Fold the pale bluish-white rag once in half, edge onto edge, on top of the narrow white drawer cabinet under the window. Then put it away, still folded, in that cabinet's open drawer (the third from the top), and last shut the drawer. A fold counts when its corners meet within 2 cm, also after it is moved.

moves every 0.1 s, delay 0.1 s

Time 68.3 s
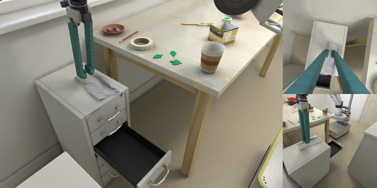C540 R434640460489599509563500578016e570538419

R512517500502513495500
R511517500502512495500
R507519500501507497500
R504520500500503498500
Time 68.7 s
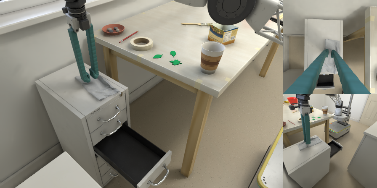C540 R438647460497599512575494566013e567545418

R501514500
R500513500500500500512
R501506500
R502502501500500500524
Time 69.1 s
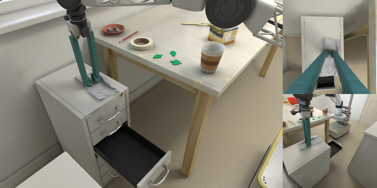C540 R439652460498599512576494565013e566547418

R502502502499500501500
R503502503499500501528
R505502505499500501500
R505502505499500502522
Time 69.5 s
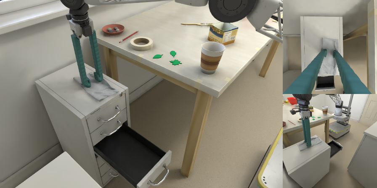C540 R440652461497599511576496565042e568543419

R506503505498500502500
R506503504
R506502505499500501500
R506502504
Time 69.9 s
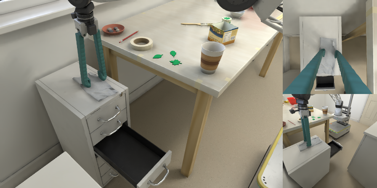C540 R442653463494599508576499565060e572536421

R504503503500500501500
R501501501499500501500
R501492501
R500481501500500500500
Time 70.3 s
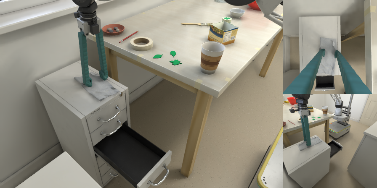C540 R443652464493599507576501565060e574532422

R500473500501500499500
R500475498501500498487
R504486490500500497500
R507497482499500496472
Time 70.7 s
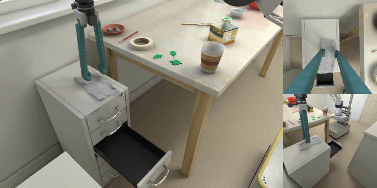C540 R443643463494600508576499565060e574533422

R509503476499500496500
R509505474498500495460
R510503474498500495462
R509508476498500495466
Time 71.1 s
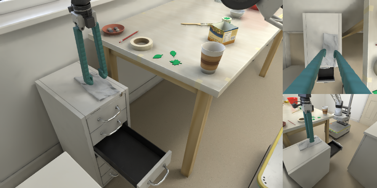C540 R447644453500600506576496565044e572534418

R507512481498500497500
R504520489498500498500
R503520497
R501515500499500499511
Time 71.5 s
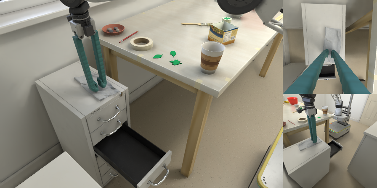C540 R449650447504600504576494565014e570536415

R501507501
R501503501500500500523
R503503503500500501500
R504502504499500501534
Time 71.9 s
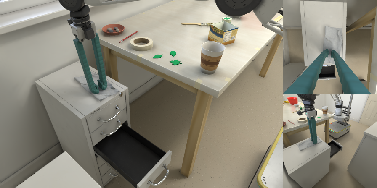C540 R449653447504600504576494565016e570537415

R505502504498500502500
R506502504498500502534
R506503504
R505502504499500501500
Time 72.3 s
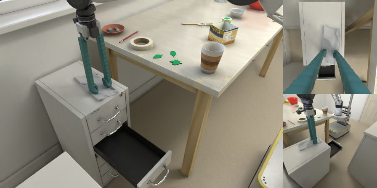C540 R452653449502600501576498565048e573531417

R505502504
R505502505
R503503503499500501500
R502501502
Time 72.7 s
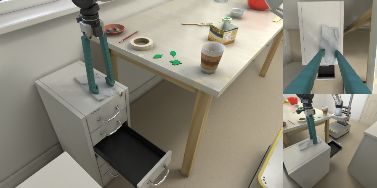C540 R453653450500600500576499565060e576527418

R502492501
R500480499500500500490
R501471496501500500489
R503472493501500499474
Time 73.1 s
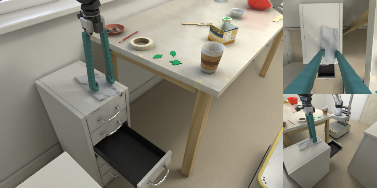C540 R454648450500600500576500565060e577524419

R505481490
R506489490500500500460
R506492488
R505493489499500500500
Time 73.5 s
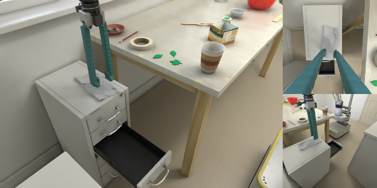C540 R456640446500600501576499565041e579519416

R503497493
hold
R501499499
hold
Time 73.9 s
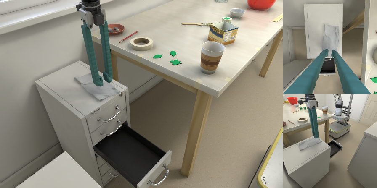C540 R457639444500600500576500565020e581516415

hold
R493500507501495501500
R486501514501489503497
R480503519502485504500
R478502521502483504500
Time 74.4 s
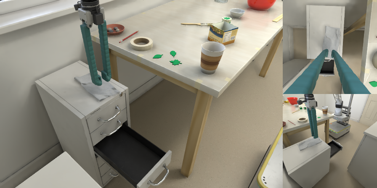C540 R454639446499600501571500571020e580518416

R477502522502482504500
R477502523502482505500
R477502522503482505500
R476502521503482505500
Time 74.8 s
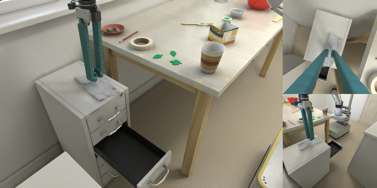C540 R445640455493600502550502586017e576526420

R476503522503482505500
R477502522502483505497
R481501518502486505500
R486501513502490504500
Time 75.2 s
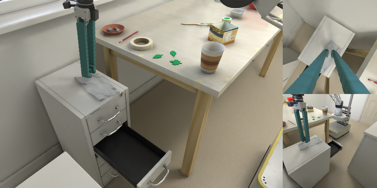C540 R435641464486599503526501597017e573536426

R492499507501494502500
hold
hold
hold
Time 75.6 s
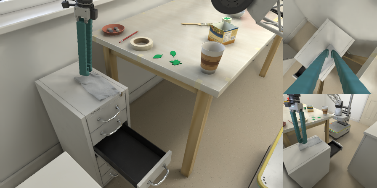C540 R431642468484599502516500599014e572541428

hold
hold
hold
hold
R505507497505497497500
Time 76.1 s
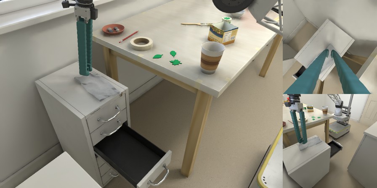C540 R431642468483599502516500599014e572539428

R510514494508494495500
R508520493507495495500
R505520499504497497500
R502520500
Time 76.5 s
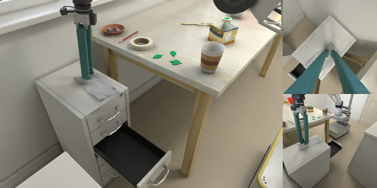C540 R434646466488599509510492599014e571539423

R500513500500500500508
R499506500
R500503501499500500516
R500502502500500500500
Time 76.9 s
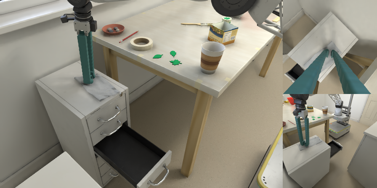C540 R434652467489599510509491599015e570540423

R501502503502500500516
R500501502506500500500
R500500502509500499507
R500501503507500499500
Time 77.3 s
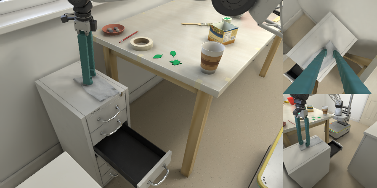C540 R434652468489599512509489599037e570540422

R501502504503500500510
R501503506499500500500
R501504506496500501510
R501505507493500501500
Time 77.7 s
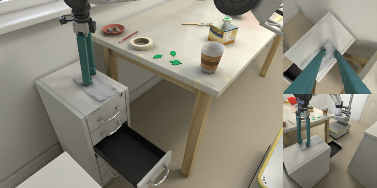C540 R434651469489598517509484598051e570539420

R501505506492500501510
R500504505493500500500
R500504505494500501510
R500503505496500501500
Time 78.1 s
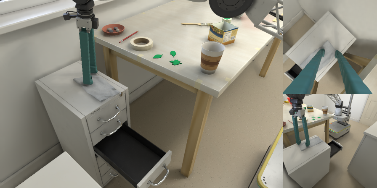C540 R435652471489599507509494599065e570544427

R500503506497500501510
R500502505
R501502505
R501501504
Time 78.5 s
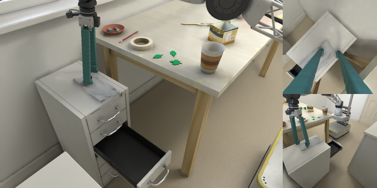C540 R435653473488599501509500600080e570547432

R501502504
R500502503500500500500
R500503501499500500500
hold
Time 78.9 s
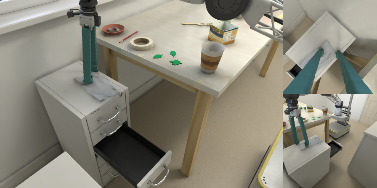C540 R435653475487599501509500600080e570547433

R500501500
R500491500
R500479500502500499493
R502470495502498499496
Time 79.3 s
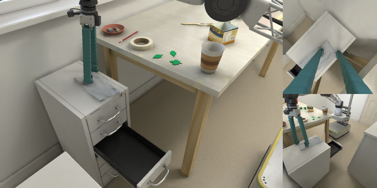C540 R435652475488599500509501600080e570548434

R504471487501495499484
R509475476501489498500
R511483467500485497476
R511489468500486496500
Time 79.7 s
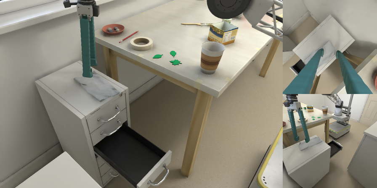C540 R437641470489599501501499600076e571544430

R509493476499489497500
R505496486499494498500
R502497496
hold
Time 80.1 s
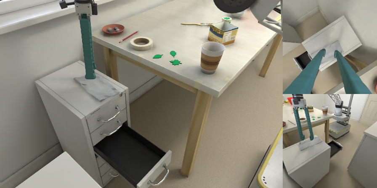C540 R440637459492600499485499599056e571538424

hold
hold
R508503501500493499500
R514507501501485498497
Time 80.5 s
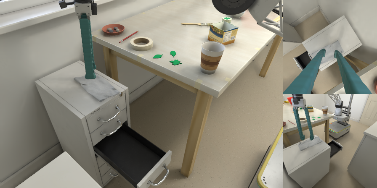C540 R440637459493600499485500599056e571540425

R517507502501482498500
R516509502501482498495
R517508503501482498500
R516508502502482498500
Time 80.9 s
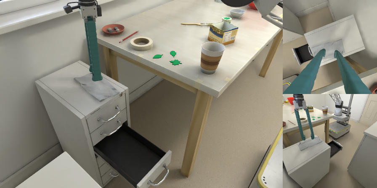C540 R446641460496600499462500593056e574533425

R517509502502482498496
R516510502502483498500
R512517502501488498500
R507522500500493499500
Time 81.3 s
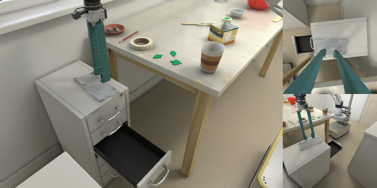C540 R453645461498600500440499580049e578526424

R503520500500496500500
R501514500500499500511
R500507501
R499503501500500500522
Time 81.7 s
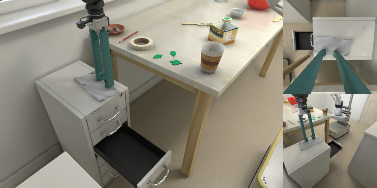C540 R455653461499600500434499575049e578526424

R498503502
R497503504500500500533
R496503504
R496503504500500500533
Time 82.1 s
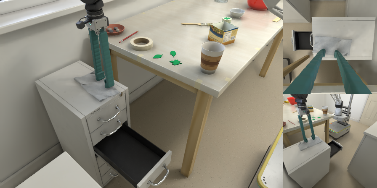C540 R454653462500600500434500575060e577528425

R496503505
R496503505501501500527
R496503505
R495502504500500501520
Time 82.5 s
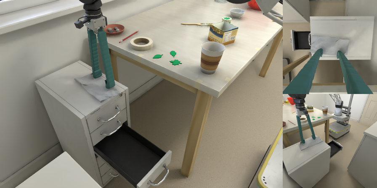C540 R453653464500600500434500575096e575533426

R495502505
R495502505500500500518
R496502505
R495502506501500501518
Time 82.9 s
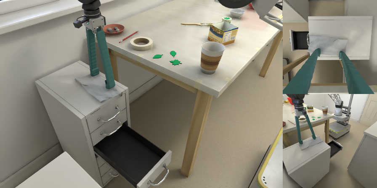C540 R451654466500600500434500575120e573537428

R496502506
R496502506
R495502505
R495503505500500500500
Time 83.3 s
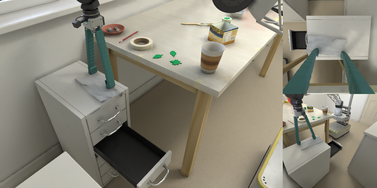C540 R449654468500600501434499575139e572540429

R496504504500500500500
R499502503
R500491501500501500500
R499479501500501500490
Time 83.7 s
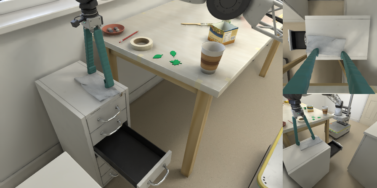C540 R448654469500600500434500575139e570545430

R494472500500504502490
R490475500499509504471
R488484500499512504500
R486492500498512504460
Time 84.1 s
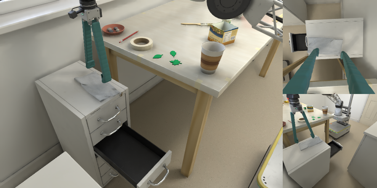C540 R445645469498600499439499579134e570545430

R484496499498513504500
R485497500498513505460
R485496500498513505500
R485496501498513505463
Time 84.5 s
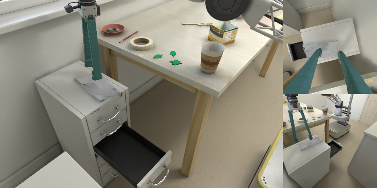C540 R439643469492600498455498589099e570546431

R484499500498513505500
R485496499498513505465
R485496500498513505500
R485498500498513505467
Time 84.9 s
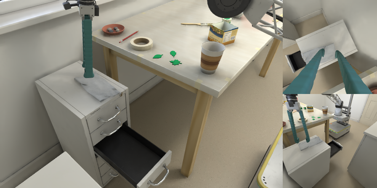C540 R433641469485599498473498596063e571544431

R485497500498512505500
R486496500498511504500
R491499500499507503500
hold
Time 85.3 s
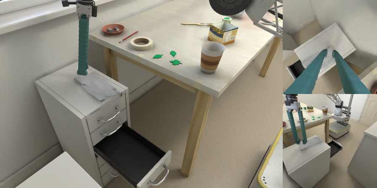C540 R427640469479598498491500600030e571543431

hold
hold
hold
hold
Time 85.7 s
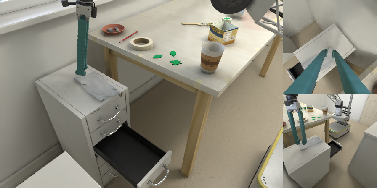C540 R426640469477597498493500600030e572541431

R501501505500508500500
R502502510500515499497
R502502513499518499500
R502503513499518500495
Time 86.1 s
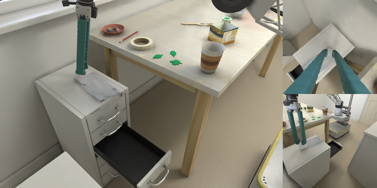C540 R426641471478597501504500600030e572541431

R503502513500518500500
R503503512500518500495
R502504512500518499500
R502503513500518499500
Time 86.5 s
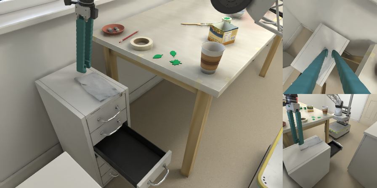C540 R427642476479598505530502595023e572541431

R502508512500517499500
R502512511500516500500
R502516507500511500500
R501519503500505500497
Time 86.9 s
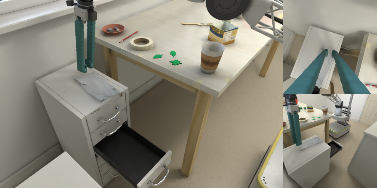C540 R428645481482598509553502585023e570547432

R500518501
R500514500501500500505
R500506499
R500503499500500500515
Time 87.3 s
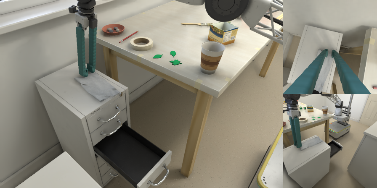C540 R428652482482598510556502583021e570547432

R499503499
R498503498500501500522
R498503497500502500500
R498503498500502500500
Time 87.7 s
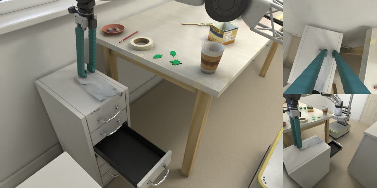C540 R428652481482598510557502582036e569548431

R498503498
R497503497500501500500
hold
R499501499
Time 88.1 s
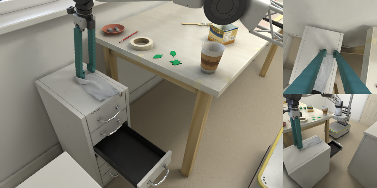C540 R427652480483598511559501581044e568550430

R500491500
R500479499500499500490
R500473496500493501490
R500478492500487500484
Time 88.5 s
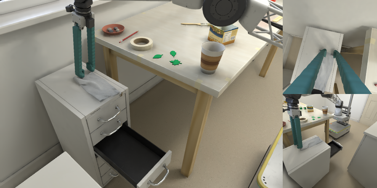C540 R427648480483598511559501581044e568551430

R500483490501483500500
R499494489501481500479
R500494488500481501500
R500496489500482501487
